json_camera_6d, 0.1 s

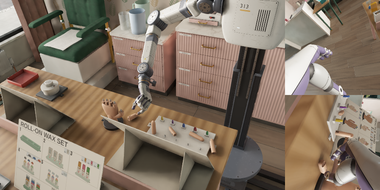R -29 77 1306, -60 80 2, 60 46 -65, 20, tips 15 22 124, 15 71 125, 6 43 75, -10 40 66, -21 39 60. L 544 -67 785, 8 78 62, 17 -63 76, 96, tips 15 12 123, 21 -106 124, 4 -106 125, -13 -107 122, -28 -104 102. Base. Camera 913, -8 -78 -62
{"right": {"position": [-0.029, 0.077, 1.306], "rotation": [0.532, 0.379, 0.757, 0.600, 0.463, -0.653], "gripper": 0.020, "thumb": [0.015, 0.022, 0.124], "index": [0.015, 0.071, 0.125], "middle": [0.006, 0.043, 0.075], "ring": [-0.010, 0.040, 0.066], "little": [-0.021, 0.039, 0.060]}, "left": {"position": [0.544, -0.067, 0.785], "rotation": [-0.982, -0.042, 0.184, 0.169, -0.628, 0.760], "gripper": 0.096, "thumb": [0.015, 0.012, 0.123], "index": [0.021, -0.106, 0.124], "middle": [0.004, -0.106, 0.125], "ring": [-0.013, -0.107, 0.122], "little": [-0.028, -0.104, 0.102]}, "base": [0.000, 0.000, 0.000]}

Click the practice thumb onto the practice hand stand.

{"right": {"position": [-0.032, 0.085, 1.308], "rotation": [0.525, 0.385, 0.759, 0.600, 0.465, -0.651], "gripper": 0.020, "thumb": [0.014, 0.022, 0.124], "index": [0.015, 0.071, 0.125], "middle": [0.006, 0.043, 0.075], "ring": [-0.010, 0.040, 0.067], "little": [-0.021, 0.039, 0.059]}, "left": {"position": [0.543, -0.067, 0.786], "rotation": [-0.982, -0.042, 0.184, 0.169, -0.628, 0.760], "gripper": 0.096, "thumb": [0.015, 0.012, 0.123], "index": [0.021, -0.106, 0.124], "middle": [0.004, -0.106, 0.125], "ring": [-0.013, -0.107, 0.122], "little": [-0.028, -0.104, 0.102]}, "base": [0.000, 0.000, 0.000]}
